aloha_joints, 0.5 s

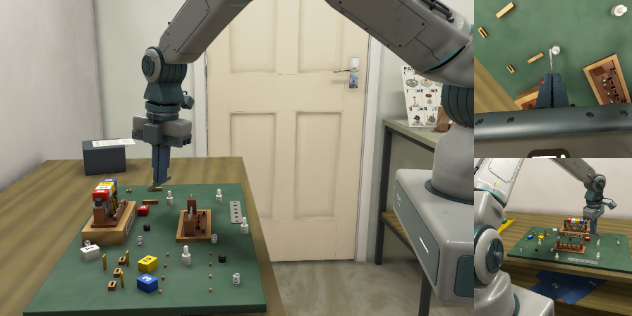R joints -18 50 -41 90 42 49 65, 642 -88 88, 9 -2 -100, -97 21 -10, 1. Torso joints 521. Base. Camera 347 778 354, 15 -96 -25, -99 -15 0
[-0.321, 0.881, -0.719, 1.578, 0.727, 0.858, 1.130, 0.01, 0.521, 0.000, 0.000, 0.000]

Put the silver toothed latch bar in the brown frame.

[-0.400, 0.608, -0.594, 1.998, 0.732, 0.549, 0.752, 0.00, 0.521, 0.000, 0.000, -0.001]
